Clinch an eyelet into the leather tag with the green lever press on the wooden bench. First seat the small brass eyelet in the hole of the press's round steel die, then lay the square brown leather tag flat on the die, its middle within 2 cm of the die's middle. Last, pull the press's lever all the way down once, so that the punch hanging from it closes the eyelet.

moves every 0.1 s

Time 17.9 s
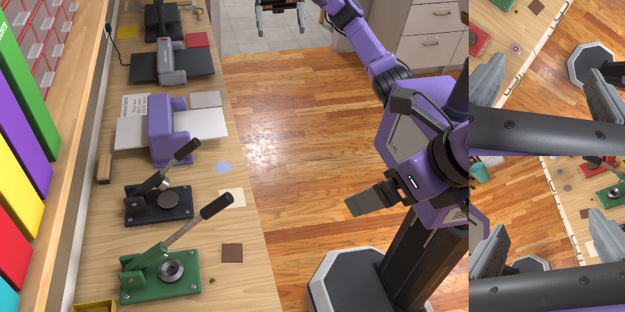C545 R529611471503549413400508501094e590632547 L551607336471588538583503556094e622622308

hold
L496508502500499501500
L490520505501497502494
L482536509502494503500
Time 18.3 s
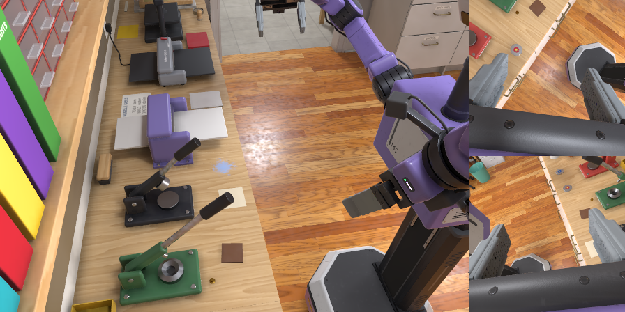C545 R529610471503549413400508501094e590632547 L549610337469587538582504557088e622623307

L475549513503492504496
L470558515504490505500
L468562517504490505496
L467563518505490506500
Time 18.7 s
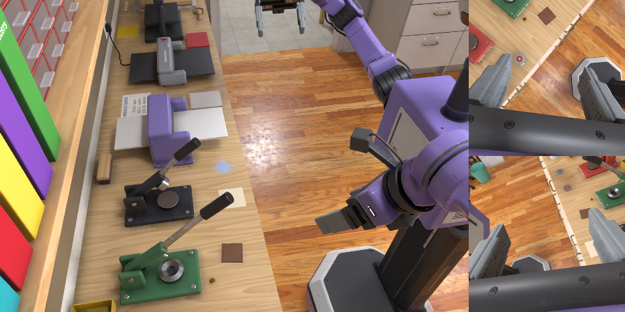C545 R529611470503549413400508501094e590632547 L540627341462584537576506565080e621634301

L467564518505490506496
L466564518505490506500
L466565517505490506497
L466565517505490506500
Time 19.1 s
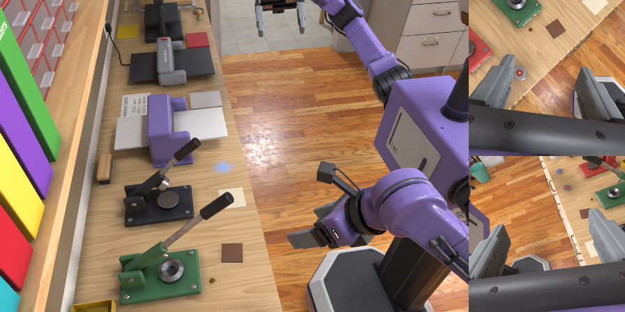C545 R529611470503549413400508501094e590632547 L530647347453580537568507573073e622644297

L465565517505490506496
L465565517506490506500
L465564517506490506496
L465565517506490506500
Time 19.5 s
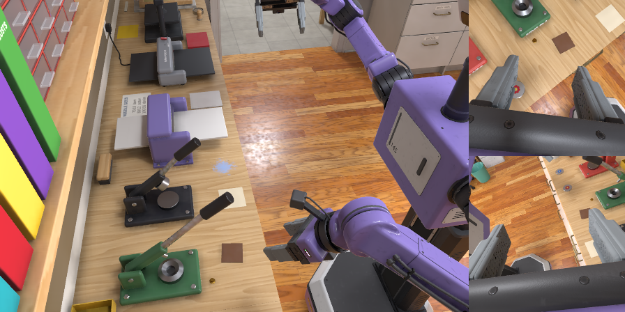C545 R529611471503549413400508501094e590632547 L519667352444575536559506580065e622650296

L464564517506490506496
L464565516506490506500
L463564516506491506496e477517505
L463564516506491506500e475520506
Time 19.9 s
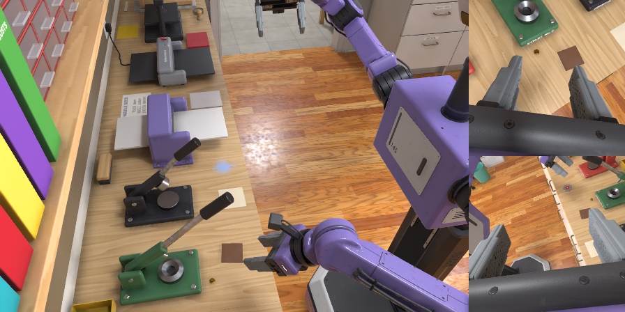C545 R529611471503549413400508501094e590632547 L508686357436569534551504586057e617654297

L462564516506491506497
L462563515506491506500
L462562515506492506497
L464557513504494505500
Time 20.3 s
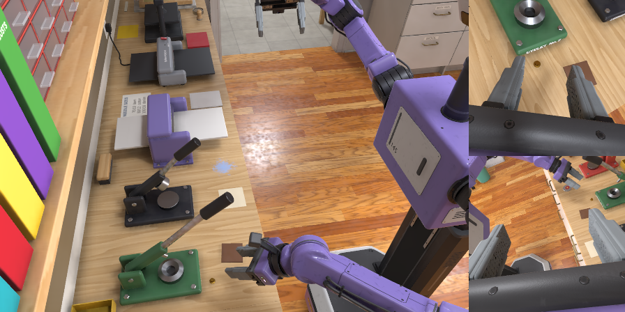C545 R529611470503549413400508501094e590632547 L496705362430563533542500591051e607660300

L468552512
L473543510
L478535508
L484524505
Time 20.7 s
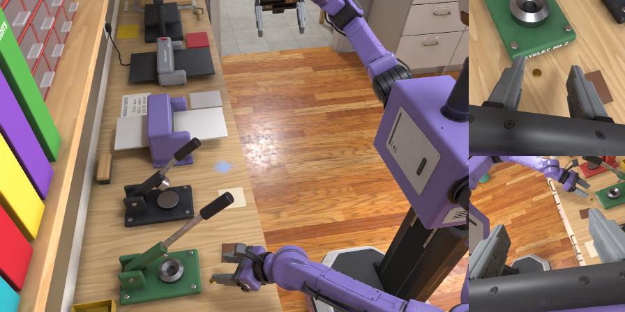C545 R529611471503549413400508501094e590632547 L488718366428561532541500591051e599666305

hold
hold
hold
hold
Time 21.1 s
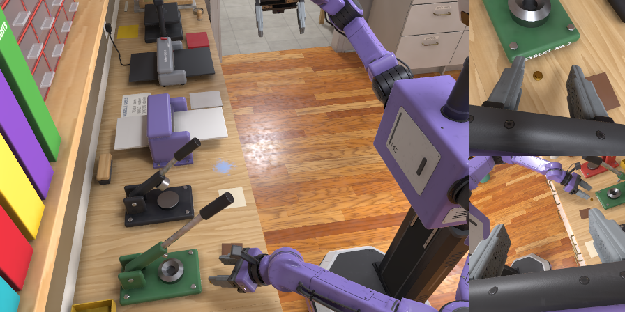C545 R529611471503549413400508501094e590632547 L487720366428561532541500591051e596667307

L499501500500500500491
L494507500
L489513500500500500491
L485520500
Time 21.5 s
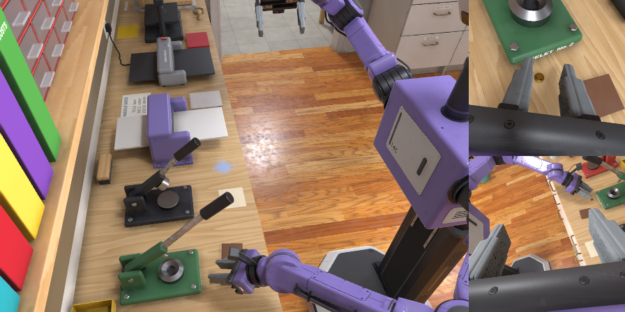C545 R529611471503549413400508501094e590632547 L485723366428561532540500591033e595668307

L485523501500500500495
L489523500
L493519500
L497513500
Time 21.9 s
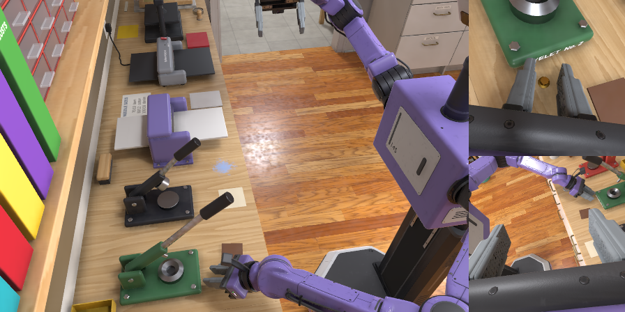C545 R529611471503549413400508501094e590632547 L481729366428561532541500591028e592670310

hold
L500502500
L500500500500500501472
hold
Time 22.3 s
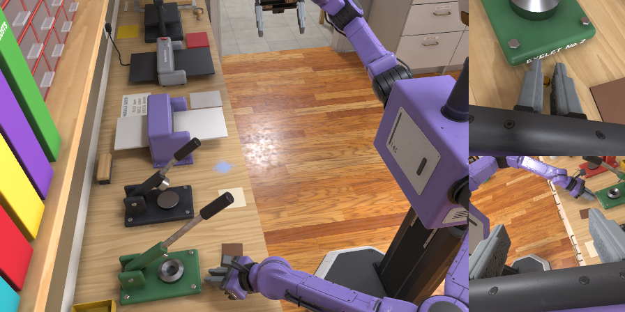C545 R529611471503549413400508501094e590632547 L481730366427561532541500591014e591671311

hold
hold
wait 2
L497486500
L492472500500502499500
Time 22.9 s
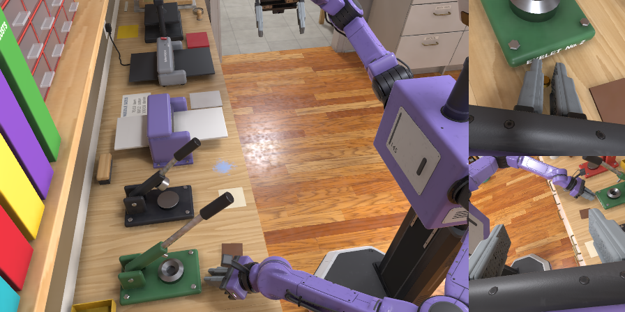C545 R529611470503549413400508501094e590632547 L481729366427561532540500591014e592671311

L478463500500506499500e487486509
L464464501500510499500e479493519
L454474502500512500500
L451484502500513501500
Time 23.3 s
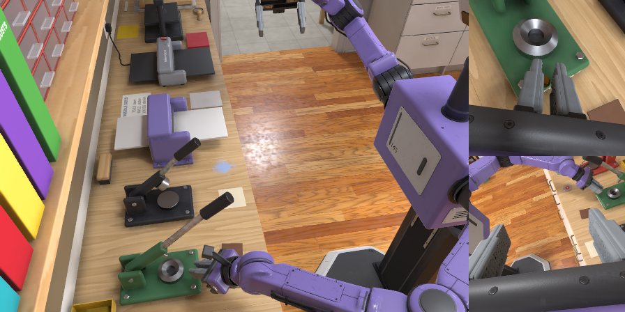C545 R529610471503549413400508501094e590632547 L470719366431562538549500587014e586668315

L457493502500511501500
L465497502501509501500
L478500502501506501500
L489500501
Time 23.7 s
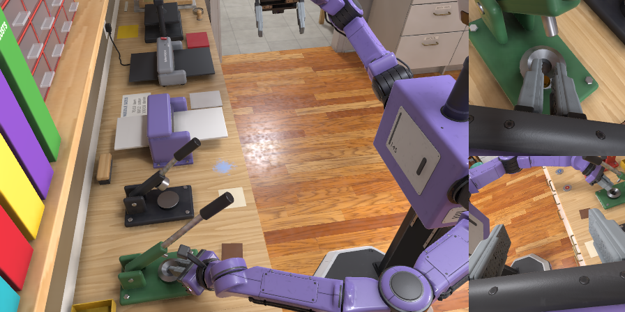C545 R529611471503549413400508501094e590632547 L460718367435561545557500582014e578673327

hold
hold
hold
hold
L494501504
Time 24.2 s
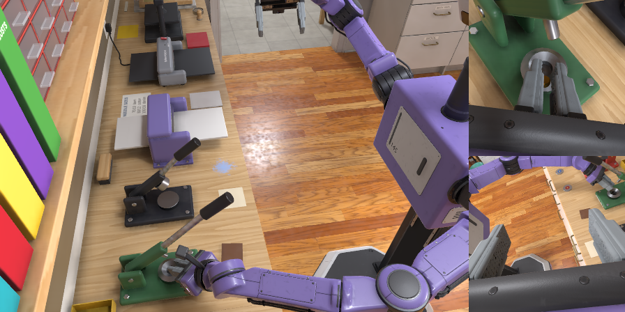C545 R529611470503549413400508501094e590632547 L459718367435561546557500582014e577673328

L488502508
L485506511
L485511510
L490513507
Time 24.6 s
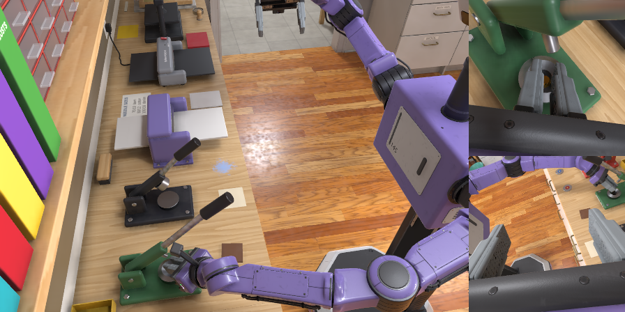C545 R529611471503549413400508501094e590632547 L455719370435561546558500582014e574674335

L494513503500500500510
L498508501
hold
hold
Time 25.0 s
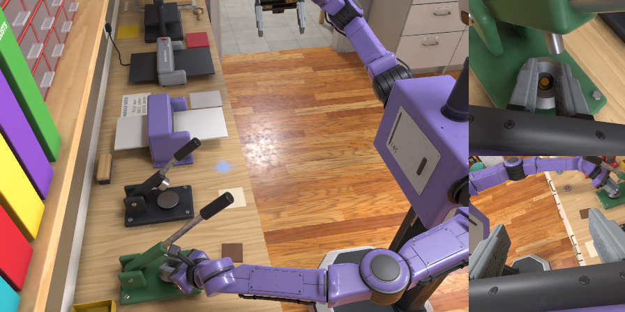C545 R529611470503549413400508501094e590632547 L454722370435561546558500582024e572676338

L500501500
hold
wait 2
L511492498499497500511
L523485497499494500532
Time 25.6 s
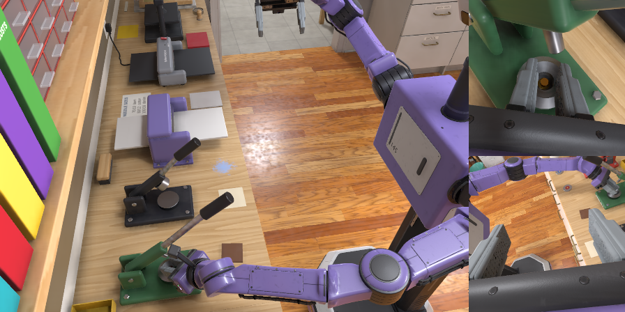C545 R529611471503549413400508501094e590632547 L454723370435561545557500582024e573676338

L538484497499489500500
L549489499500485500500
L556496503501482500517e534467451
L558502509502481500500e531475462
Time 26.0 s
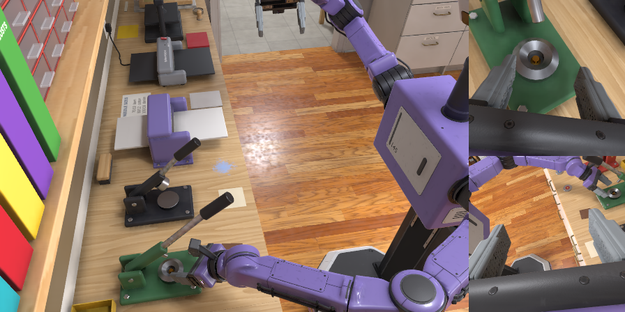C545 R529610470503549413400508501094e590632547 L467718369429561535545502589073e582667320

L556504514502481500508e524483472
L554507521501479500500
L551508528501477500505
L546510532500476501500
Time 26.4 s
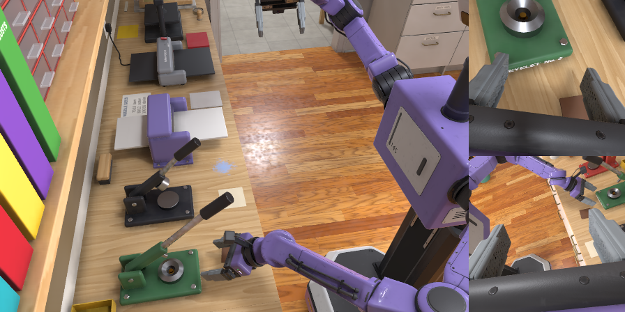C545 R529611470503549413400508501094e590632547 L484721374424562520526500597086e588663313

L539509534501478502500
L531508531500481502500
L524507525500485501500
L516505517500490500500
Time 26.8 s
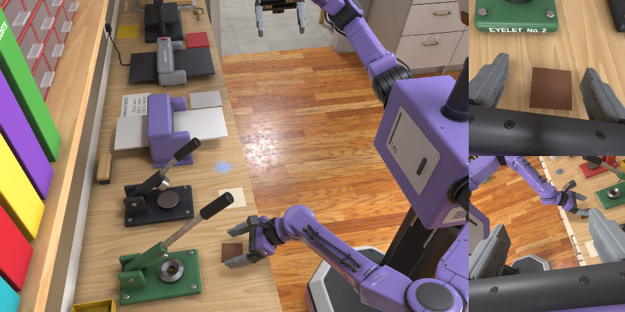C545 R529611471503549413400508501094e590632547 L495724384421561503505500600086e585665317

hold
hold
hold
hold
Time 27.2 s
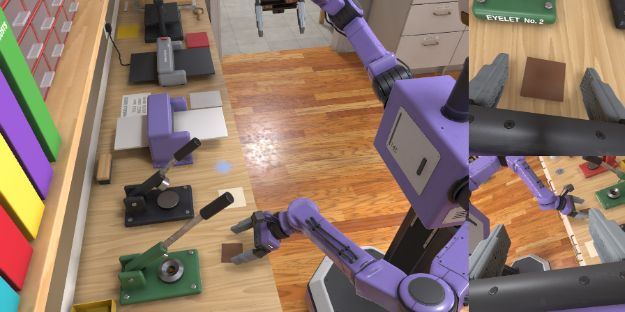C545 R529611470503549413400508501094e590632547 L497724386421561500500500600086e583665318

hold
L496505501500500500496
L493510501500500500490
L491516501
L492518500500500500497
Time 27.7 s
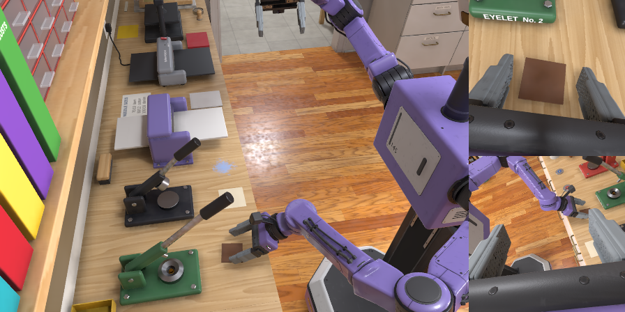C545 R529611471503549413400508501094e590632547 L496727387421561500500500600076e582667320

L495517500
L497514500
hold
L500505500
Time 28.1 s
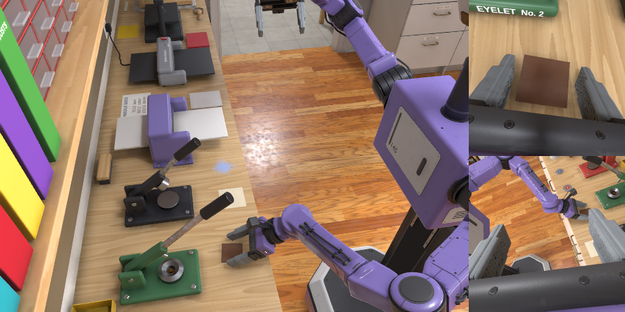C545 R529611471503549413400508501094e590632547 L494731387421561500500500600073e581669321

hold
L500501500500500500460
L500500500500500500460
L500500500500500500460
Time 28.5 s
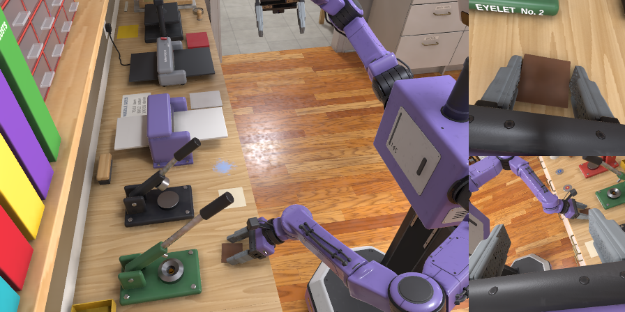C545 R529611471503549413400508501094e590632547 L494732387421561500500500600059e581669321

L500500500500500500490
L500499500500500500490
L500493500500500500490
L500486500
L500479500
L500478500
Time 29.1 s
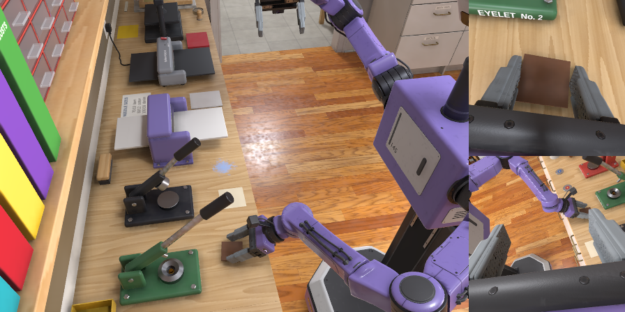C545 R529611471503549413400508501094e590632547 L494729387421561500500500600059e582668321

L501483500
L500489500
hold
hold
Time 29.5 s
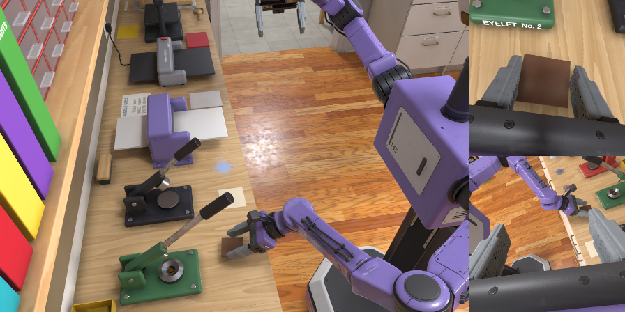C545 R529611471503549413400508501094e590632547 L494724387421561500500500600059e582666320

hold
hold
L492496493500505500500
L483492486500510500500
L472488477500516500500
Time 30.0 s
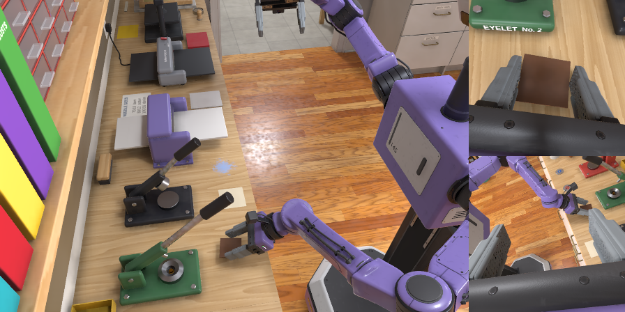C545 R529611471503549413400508501094e590632547 L492724385421561502503500600059e583665319

L465487471500520500500
L460489468500523500500
L458492467501524500500e503493496
L457494471501523501500e496497503
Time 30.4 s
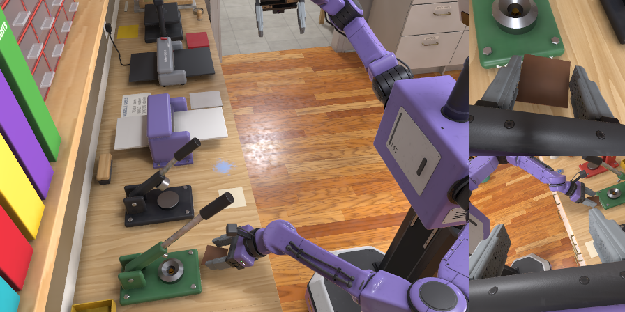C545 R529610470503549413400508501094e590632547 L481721377424562520525501597059e586663316

L456494475501521501500e491505510
L454495481501519502500
L451495488501518502500
L452498495501516502500
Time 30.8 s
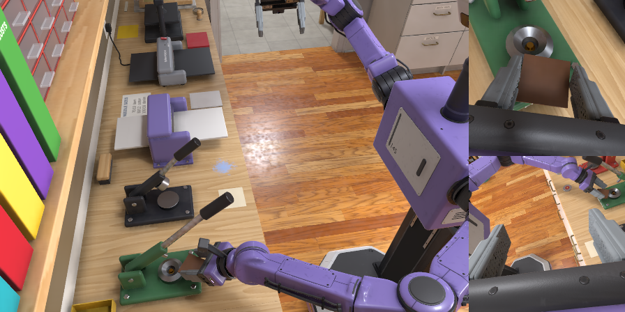C545 R529611470503549413400508501094e590632546 L467720370430562535545500589059e582666320

L457502501501514501500
L467507505501511501500
L479511505
L489512504500504500519
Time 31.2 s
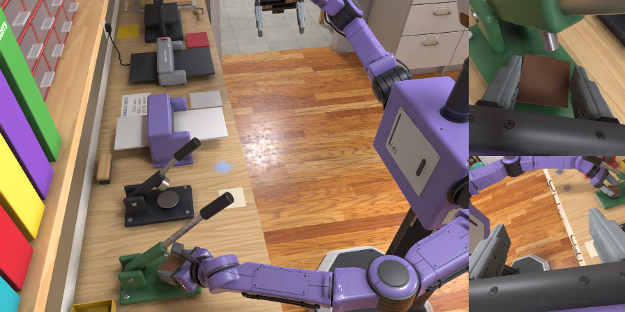C545 R529611471503549413400508501094e590632546 L455720370434561545556500583059e574674334

L496509502500502500500
hold
hold
hold
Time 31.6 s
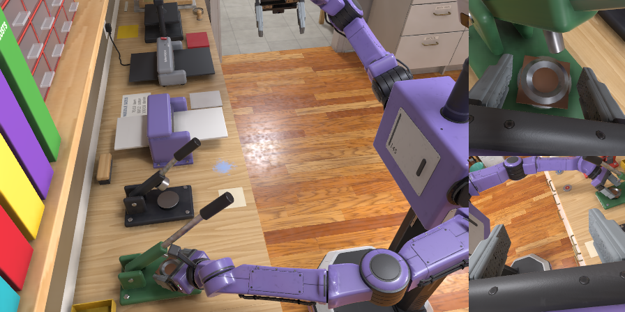C545 R529611470503549413400508501094e590632546 L454723370435561546558500582078e572676338

hold
L507490497500499500500
L515479494500497500500
L528467490499493499500
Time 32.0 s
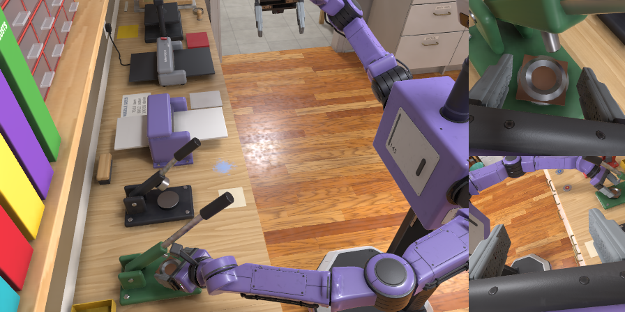C545 R529611471503549413400508501094e590632546 L456719370434561545556500583078e574674334

L540461490499489498500
L550459492499485497500
L555459494499482496497
L556458497499480496500
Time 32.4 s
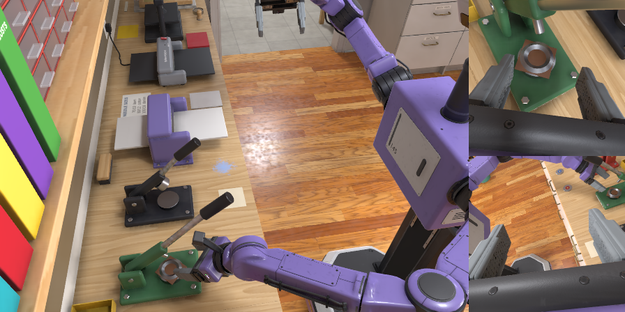C545 R529611470503549413400508501094e590632546 L470707367430563533543501590075e584660318

L554456499499479495500
L550453502499478495500
L545449506499477495500
L539445510499477495500
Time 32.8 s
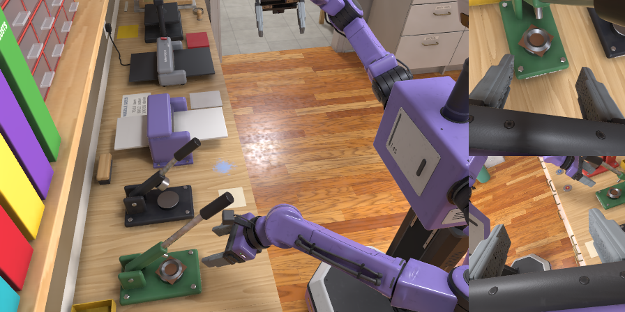C545 R529611470503549413400508501094e590632546 L485693368428567516522500598075e593645312

L533443514499477495493
L526442517499477495500
L517445517499477496488
L503453514499480496500e487469529
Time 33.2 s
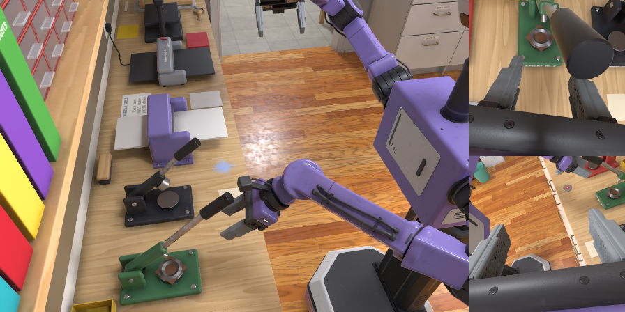C545 R529611471503549413400508501094e590632546 L493676372429570499498500600056e595633316

L489463510500484497492
L480476506500489498500
L478487502500493499500
L483494500
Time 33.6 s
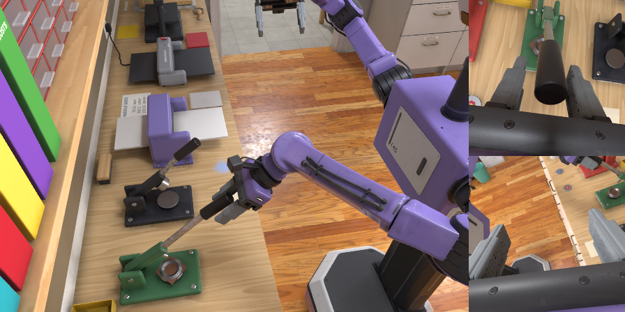C545 R529611471503549413400508501094e590632547 L488668374431572490486500599048e590628324

hold
hold
L499500500500500500460
L500500500500500500460
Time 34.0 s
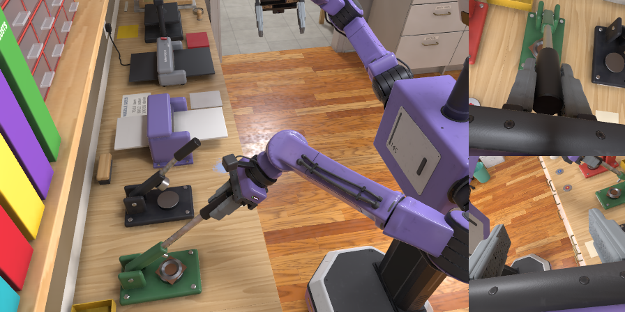C545 R529611471503549413400508501094e590632547 L486668374431572490485500599028e588628326

L500500500500500500472
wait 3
L507510500499500505500
L515520501498500510500
L524534503497499516500
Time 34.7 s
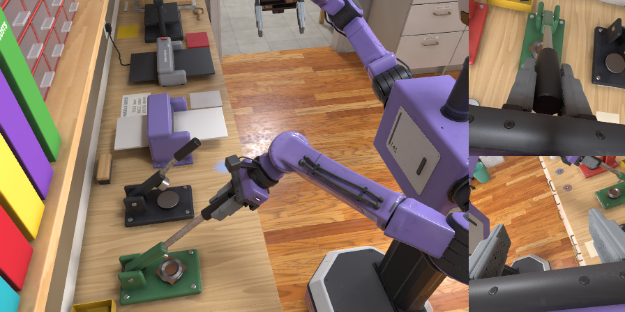C545 R529611471503549413400508501094e590632547 L488669374428569489485500599028e589628324

L530545503497500519500
L531554504496500521500
L531560504496500521500
L528563503496500521500
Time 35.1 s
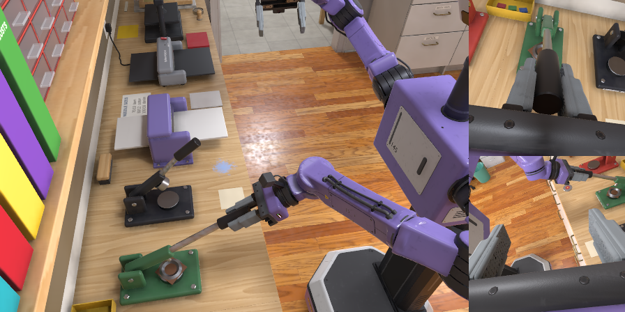C545 R529610471503548413400508501094e590632547 L496682376414549487485500599028e592632318

L524565503497499521500
L519565502497500521500
L515564502498500520500
L511559501497499518500
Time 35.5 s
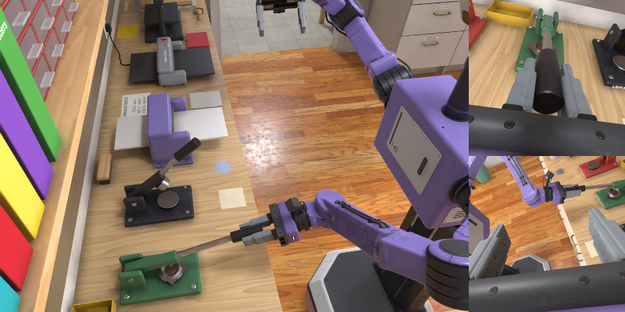C545 R530610471503549413400508501094e590632547 L503699377405526485485501599028e585640321

L507552500498500515500
L504543500498500512500
L502534499499500508500
L501524499499500504500
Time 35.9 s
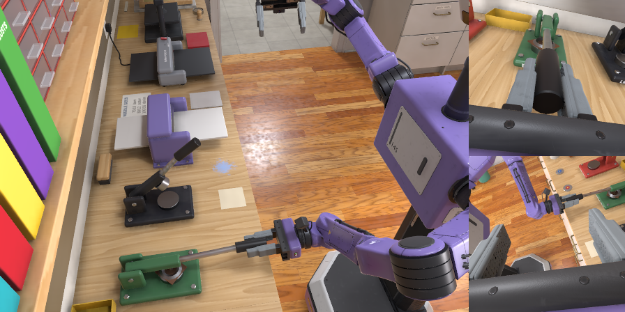C545 R530610471503549413400508501094e590632547 L505712377402509485485500599028e578648328

hold
hold
L500509499500500499500
hold
hold
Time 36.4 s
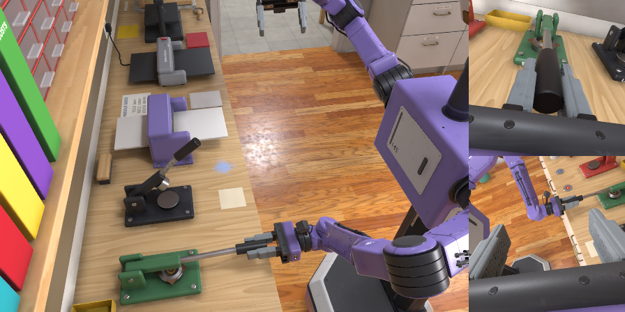C545 R530610471503549413400507501094e590632547 L505714377401507485485500599028e577650329

L499498499501500494500
L498486499502500489500
L495469498503500483500
L493457497503500479500
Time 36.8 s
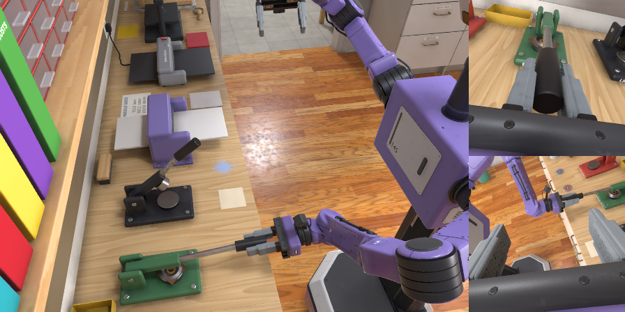C545 R530610471503549413400508501094e590632547 L505708377403518485485500599028e580646326

L489450497504499478500
L485447496504500478500
L481446496504500479500
L477446495504500478500
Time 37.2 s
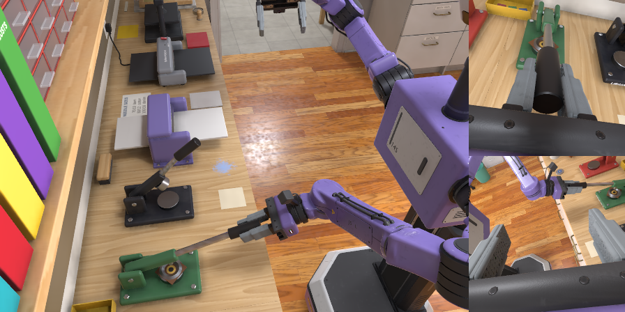C545 R530610471503548413400508501094e590632547 L501691376410542486485501599028e590636319

L474447495504499479500
L471450494504499479500
L471456495504500481500
L473462495504499483500
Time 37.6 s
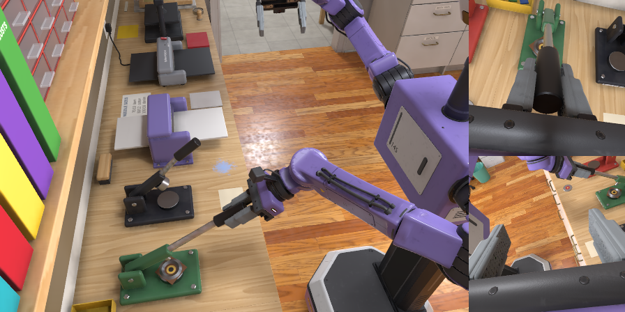C545 R530610471503549413400507501094e590632547 L493675375423563488485501599028e592629321

L476470496503500487500
L480477497503500490500
L487486498502500494500
hold
